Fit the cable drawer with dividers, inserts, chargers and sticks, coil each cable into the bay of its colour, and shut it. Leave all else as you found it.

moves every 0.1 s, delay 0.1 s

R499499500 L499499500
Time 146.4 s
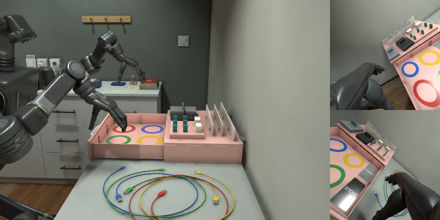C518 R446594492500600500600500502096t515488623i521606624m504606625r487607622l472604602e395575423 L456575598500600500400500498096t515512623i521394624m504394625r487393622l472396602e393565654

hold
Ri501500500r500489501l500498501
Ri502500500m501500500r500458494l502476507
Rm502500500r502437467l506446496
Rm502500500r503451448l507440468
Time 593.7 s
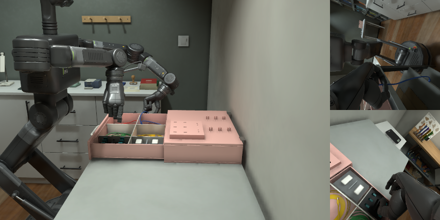C518 R455591507499596526506526404015t518526607i517568608m506544574r490540566l479539559e400527463 L478625608491583444596494474000t518462607i519448609m506455562r490458556l478459551e454550671

hold
L499501499t500493496i501507495m500500501
L498502499498500500500t500498497i500500497m500501504r500501502l500501501
L498502503496498500500t500506499i499491499m500501508r500502506l501502505
L498501512493495501500t500510501i498487499m500501506r500502509l501502508
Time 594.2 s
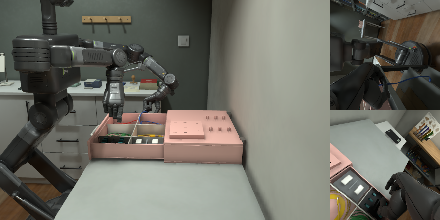C518 R455591507499596526506526404015t518526607i517568608m506544574r490540566l479539559e400527463 L478626607491582444596493474000t517462607i519448608m506455564r490458556l478459551e454551671

L498504522490491501500t500510502i498488500
L498511530488487501500t500505500i499494500m500500502r500500504e482510535
L495525530486484501500t500501499m500500505
R500499501 L492537524486483500500m500500504
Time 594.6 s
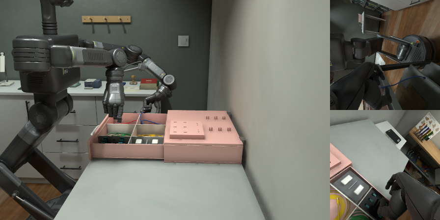C518 R455591507499596526506526404015t518526607i517568608m506544574r490540566l479539559e400527463 L478628614497575434599492486011t517472607i517434607m506456570r490460565l479461559e449554681

L489547518487483499500
L490548512488484498500
L489547507490485498500
L489544503492487498500
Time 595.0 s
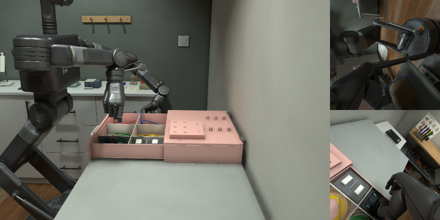C518 R456591507499596526506526404015t518526607i517568608m506544574r490540566l479539559e400526463 L475644621513562422599492510011t517472606i517434607m506456574r490460566l479461559e440566690

L489541499494489498500
L490540496495490498500
L491537495496490498500
L491534496497491499500
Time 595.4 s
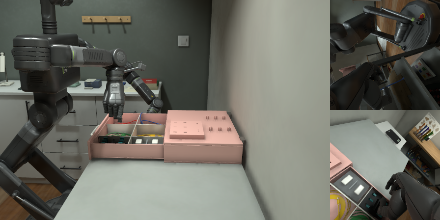C518 R456591507499596526506526404015t518526607i517568608m506544574r490540566l479539559e400526463 L472661621527554420596491527011t517472606i517434607m506456574r490460566l479461559e434578690

L493526497497493499500
L495518498498495499500
L497509499
hold
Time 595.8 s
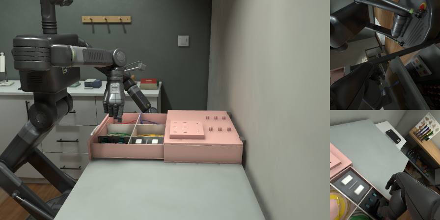C518 R456591507499596526506526404015t518526607i517568608m506544574r490540566l479539559e400526463 L469672620536550421593491537011t517472606i517434607m506456574r490460566l479461559e429586687

hold
hold
hold
hold
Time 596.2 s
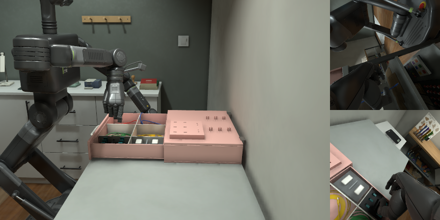C518 R456591507499596526506526404015t518526607i517568608m506544574r490540566l479539559e400526463 L469673620537550422592491537011t517472606i517434607m506456574r490460566l479461559e429587687

L501498500
hold
hold
hold
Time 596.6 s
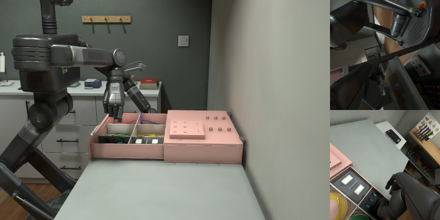C518 R456591507499596526506526404015t518526607i517568608m506544574r490540566l479539559e400526463 L470673620537550422592491537011t517472606i517434607m506456574r490460566l479461559e429587686

hold
hold
hold
hold
hold
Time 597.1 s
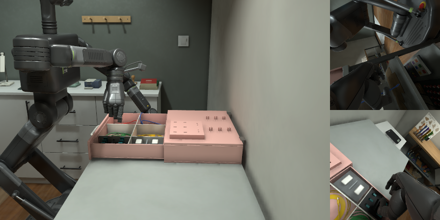C518 R456591507499596526506526404015t518526607i517568608m506544574r490540566l479539559e400526463 L470673619536550422592491537011t517472606i517434607m506456574r490460566l479461559e429587686

L499500499499497501500t500501500i500499500
L499501497498493503500
L498503495496487506500
L498504494494482508500e488509504
L497506493492478510500
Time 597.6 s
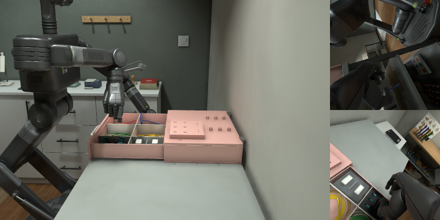C518 R456591507499596526506526404015t518526607i517568608m506544574r490540566l479539559e400526463 L470674618543550424588498548012t517473606i517433608m506456574r490460566l479461559e426589688

L497506491491475510500
L496506490490474510500
L496506490489474509500
L497506490488475507500
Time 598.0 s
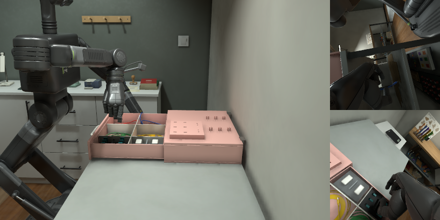C518 R455591507499596526506526404015t518526607i517568608m506544574r490540566l479539559e400526463 L469676615559548436566516573013t517473606i517433608m506456574r490460566l479461559e416596689

L497507490487475506500
L497506490487474505500
L497506491487474505500
L497506491487476503500
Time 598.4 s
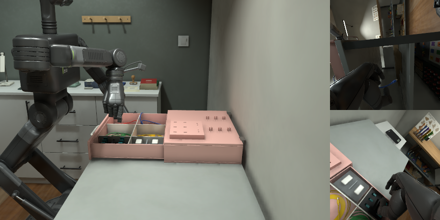C518 R455591507499596526506526404015t518526607i517568608m506544574r490540566l479539559e400526463 L469679612573545449540533586013t517473606i517433608m506456574r490460566l479461559e407603687

L498506492488478502500
L498505494491483501500
L498503496494488500500
hold
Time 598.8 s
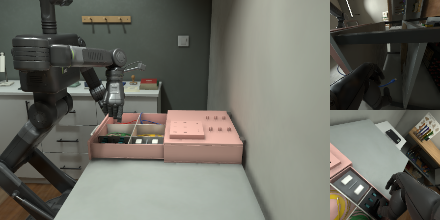C518 R455591507499596526506526404015t518526607i517568608m506544574r490540566l479539559e400526463 L468681610584542466512548587013t518473606i517433608m506456574r490460566l479461559e395611679

R500499501
hold
L500499500500500500500
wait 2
L503502495500499499500
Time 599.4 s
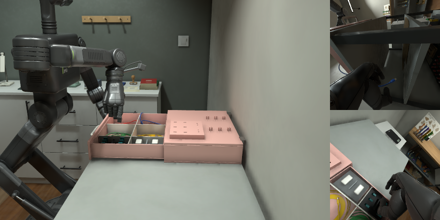C518 R455591507499596526506526404015t518526607i517568608m506544574r490540566l479539559e400526463 L468681609586540469508550586013t518473606i517433608m506456574r490460566l479461559e393613678

L507505490501499498500
L512507484502498496500
L515508482502498495500
L515508484501498497500
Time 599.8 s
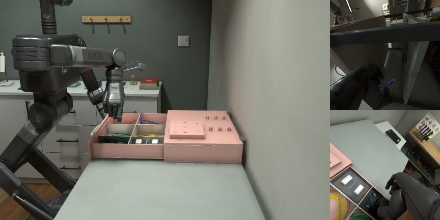C518 R455591507499597526506526404015t518526607i517568608m506544574r490540566l479539559e400526463 L471683606588538471508549587013t517473606i517433608m506456574r490460566l479461559e394614672

L514507490501499498500
L511505495
L507503497
hold
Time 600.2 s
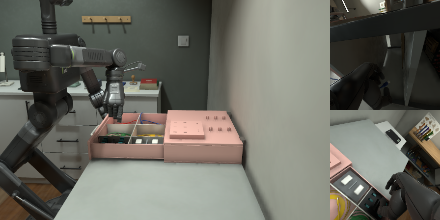C518 R455591507499596526506526404015t518526607i517568608m506544574r490540566l479539559e400526463 L476686601589535473508547588013t518473606i517433608m506456574r490460566l479461559e400616662

hold
hold
L500499501
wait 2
L500500501
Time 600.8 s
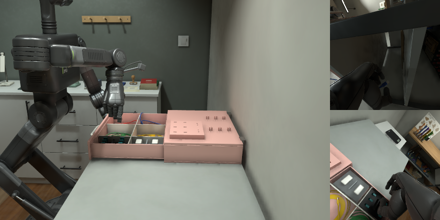C518 R455591507499596526506526404015t518526607i517568608m506544574r490540566l479539559e400526463 L477686601589536473508547588013t518473606i517433608m506456574r490460566l479461559e400615661

hold
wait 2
Lt500495500i500505500
hold
Li501505500
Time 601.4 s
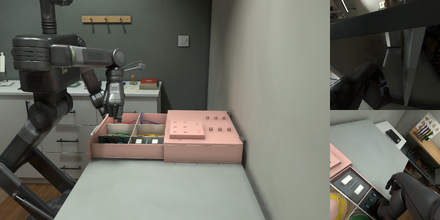C518 R455591507499596526506526404015t518526607i517568608m506544574r490540566l479539559e400526463 L477686601589536473508547588007t517469606i518437608m506456574r490460566l479461559e401615660

Li501505500
Lt500499500i501505500
Lt500498500i500505500
Lt500497500i500505500
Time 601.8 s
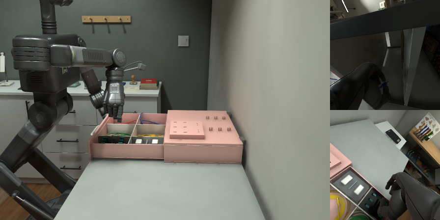C518 R455591507499596526506526404015t518526607i517568608m506544574r490540566l479539559e400526463 L477686601589536473508547588003t518467606i519442608m506456574r490460566l479461559e401615660

Lt500497500i500505500
Lt500499499i500502499
Lt501495497i501505496m500500498r500500498l500500498
Lt501492495i502508494m500500497r500500497
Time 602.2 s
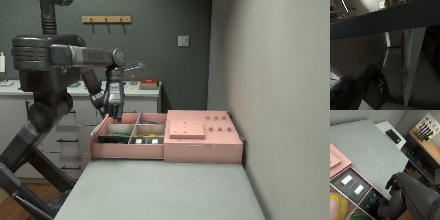C518 R455591507499596526506526404015t518526607i517568608m506544574r490540566l479539559e400526463 L477686601589536473508547588001t517466606i518444609m506456574r490460566l479461559e401615660

Lt501491495i502509494m500500497r500500497l501500497
Lt501490496i502511494m500500497r500500497
Lm500500497r500500497l501499498
Lt501492497m500500497r500500497l500500498
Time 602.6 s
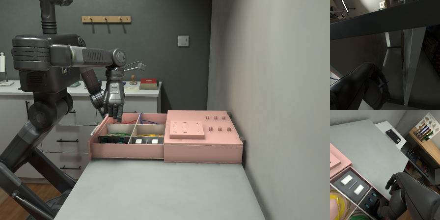C518 R455591507499596526506526404015t518526607i517568608m506544574r490540566l479539559e400526463 L477686601589536473508547588000t518464605i518444609m506456570r490460562l479461556e401615660

Li503511492m500500497r500500497l500500498
hold
Li502512492m500500497r500499497l500499498
hold
